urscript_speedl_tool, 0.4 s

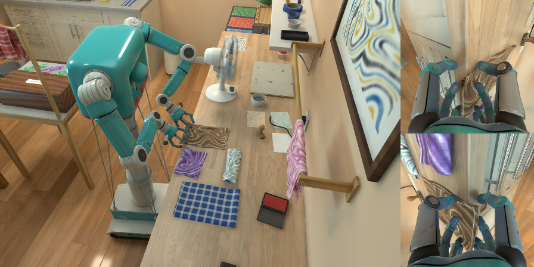R -96 1098 1100, 71 70 -5, -39 45 81, 48, tips 0 -31 123, 31 0 123, 0 31 123, -31 0 123. L -70 1099 1226, 68 70 -22, 67 -46 58, 48, tips 0 31 123, 31 0 123, 0 -31 123, -31 0 123. Base. Camera 2011, 0 69 73, 100 1 0

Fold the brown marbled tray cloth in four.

speedl(in_tool([0.001, 0.000, 0.000, 0.00, 0.00, 0.00]), a=5) # right
rq_move(171) # right
set_thumb([0.000, 0.006, -0.001]) # right
set_index([-0.006, 0.000, -0.001]) # right
set_middle([0.000, -0.006, -0.001]) # right
set_ring([0.006, 0.000, -0.001]) # right
speedl(in_tool([0.000, 0.000, 0.000, 0.00, 0.00, 0.00]), a=5) # left
rq_move(186) # left
set_thumb([0.000, -0.015, -0.004]) # left
set_index([-0.023, 0.000, -0.007]) # left
set_middle([0.000, 0.022, -0.006]) # left
set_ring([0.023, 0.000, -0.007]) # left
set_base([0.000, 0.000, 0.000])
